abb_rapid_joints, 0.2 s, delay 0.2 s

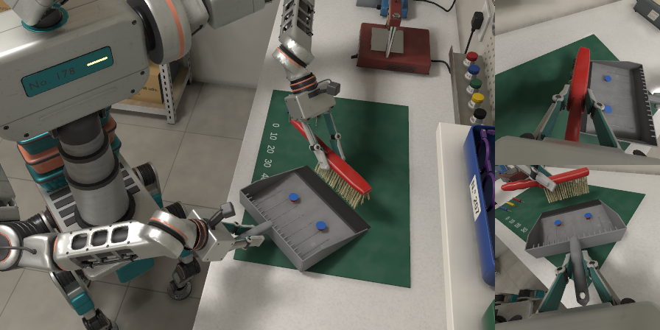R joints 67 1 -57 69 -121 79 -59, 604 183 47, 0 76 -65, 100 0 0, 21. L joints -33 96 37 128 -135 69 32, 557 449 101, 65 0 -76, 0 -100 0, 35. Torso joints 272. Camera 1173 -219 1084, -54 37 -75, 56 83 0
T_ROB_R: MoveAbsJ [66.9,0.9,-57.1,69.3,-120.9,78.5,-59.0], vmax, fine, tool0;
T_ROB_R: g_MoveTo 21.2;
T_ROB_L: MoveAbsJ [-33.3,96.2,37.1,127.9,-134.8,69.1,31.9], vmax, fine, tool0;
T_ROB_L: g_MoveTo 35.1;
Set_torso [271.8];

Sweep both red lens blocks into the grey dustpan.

T_ROB_R: MoveAbsJ [67.8,3.2,-57.6,68.9,-116.3,82.7,-67.2], vmax, fine, tool0;
T_ROB_R: g_MoveTo 0.0;
T_ROB_L: MoveAbsJ [-30.8,90.7,36.7,130.7,-142.6,78.5,34.0], vmax, fine, tool0;
T_ROB_L: g_MoveTo 25.3;
